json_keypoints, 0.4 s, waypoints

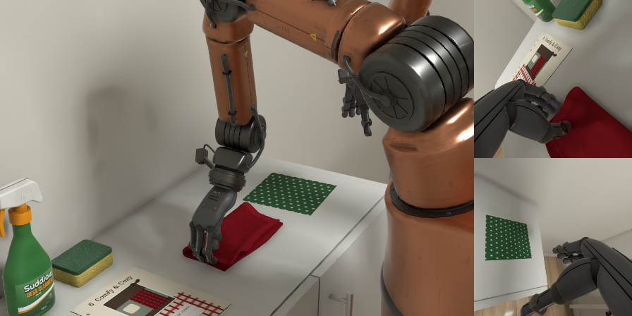R 455 67 200, 0 0 -100, 100 0 0, 81, tips 13 -10 103, 18 89 104, 3 90 105, -11 90 102. L 367 369 23, 8 -9 -99, 67 -74 12, 24, tips 13 -22 104, 18 -59 105, 3 -60 105, -11 -60 102. Camera -807 615 726, 89 -22 -40, -25 -97 0
{"right": {"points": [455.2, 67.3, 319.7, 404.8, 67.4, 199.8, 505.4, 67.2, 199.7], "thumb": [12.5, -10.3, 103.3], "index": [17.8, 89.0, 104.3], "middle": [3.3, 89.6, 105.3], "ring": [-10.6, 89.9, 102.2]}, "left": {"points": [357.3, 380.0, 142.0, 381.2, 352.8, 25.5, 351.9, 385.2, 20.2], "thumb": [12.6, -22.4, 104.2], "index": [17.6, -58.5, 105.0], "middle": [3.3, -59.5, 104.8], "ring": [-10.7, -60.0, 101.8]}}

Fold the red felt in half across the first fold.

{"right": {"points": [455.1, 67.4, 319.8, 404.8, 67.4, 199.8, 505.4, 67.3, 199.7]}, "left": {"points": [357.2, 380.1, 130.8, 382.3, 351.6, 14.5, 350.8, 386.6, 8.9], "thumb": [12.2, -19.3, 104.9], "index": [17.5, -59.2, 105.6], "middle": [3.3, -59.0, 104.7], "ring": [-10.7, -59.9, 101.8]}}
